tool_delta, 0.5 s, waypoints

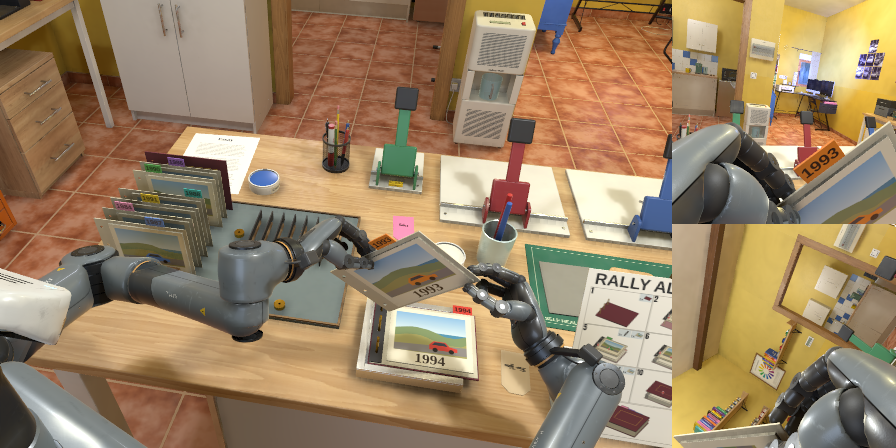R 238 605 563, -94 -29 19, 24 -17 96, 13, tips 17 32 124, 25 62 125, 6 62 125, -13 40 67. L 66 587 592, 78 62 5, -14 26 -96, 0, tips 17 -40 123, 24 -56 125, 6 -56 124, -14 -43 56. Base. Camera 870, 2 65 76, 100 -3 0

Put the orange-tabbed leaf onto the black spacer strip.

R500500505500500500491t500505500i499494500m500495500r500500499 L500500500t505470485i499518492m500515492r500500500
